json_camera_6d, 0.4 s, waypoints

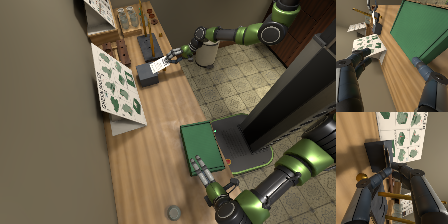R 4 -306 992, -92 39 7, -23 -40 -89, 0, tips 0 -8 145, 12 5 147, -12 7 146. L 124 216 643, -33 -50 80, 41 69 60, 90, tips 0 54 145, 12 -53 147, -12 -53 147. Base. Camera 1619, -4 -47 -88
{"right": {"position": [0.004, -0.306, 0.992], "rotation": [0.317, 0.831, -0.458, -0.234, -0.400, -0.886], "gripper": 0.000, "thumb": [0.000, -0.008, 0.145], "index": [0.012, 0.005, 0.147], "middle": [-0.012, 0.007, 0.146]}, "left": {"position": [0.124, 0.216, 0.643], "rotation": [0.852, -0.524, 0.020, 0.410, 0.690, 0.596], "gripper": 0.090, "thumb": [0.000, 0.054, 0.145], "index": [0.012, -0.053, 0.147], "middle": [-0.012, -0.053, 0.147]}, "base": [0.000, 0.000, 0.000]}

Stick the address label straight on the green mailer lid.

{"right": {"position": [0.043, -0.326, 0.983], "rotation": [0.310, 0.833, -0.458, -0.356, -0.345, -0.869], "gripper": 0.001, "thumb": [0.000, -0.003, 0.143], "index": [0.012, 0.001, 0.145], "middle": [-0.012, 0.004, 0.145]}, "left": {"position": [0.125, 0.216, 0.643], "rotation": [0.852, -0.524, 0.020, 0.410, 0.690, 0.597], "gripper": 0.090, "thumb": [0.000, 0.054, 0.145], "index": [0.012, -0.052, 0.147], "middle": [-0.012, -0.053, 0.147]}, "base": [0.000, 0.000, 0.000]}
